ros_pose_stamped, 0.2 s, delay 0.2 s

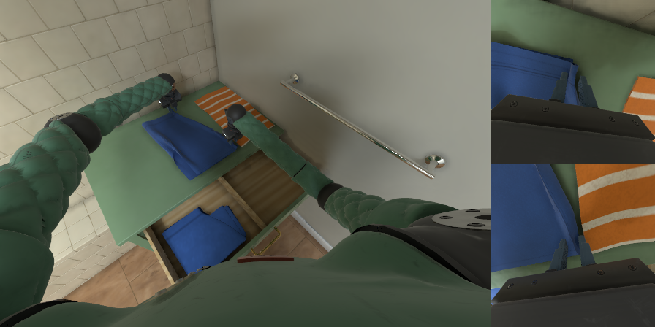R 774 -89 859, 18 9 -98, 47 -88 0, 22. L 1073 210 866, 26 14 -96, 48 -88 0, 22. Base. Camera 138 -14 1605, 54 -12 -83, -21 -98 0
right_pose: {position: {x: 0.7741, y: -0.0885, z: 0.8585}, orientation: {x: -0.965, y: -0.242, z: -0.101, w: 0.024}}
right_gripper: {position: 0.0219}
left_pose: {position: {x: 1.0728, y: 0.2101, z: 0.8661}, orientation: {x: -0.959, y: -0.243, z: -0.143, w: 0.035}}
left_gripper: {position: 0.0223}
base: {forward: 0.0000, left: 0.0000, turn_left: 0.000}

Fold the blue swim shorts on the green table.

right_pose: {position: {x: 0.7741, y: -0.0891, z: 0.8420}, orientation: {x: -0.965, y: -0.242, z: -0.101, w: 0.024}}
left_pose: {position: {x: 1.0736, y: 0.2099, z: 0.8481}, orientation: {x: -0.958, y: -0.243, z: -0.145, w: 0.035}}
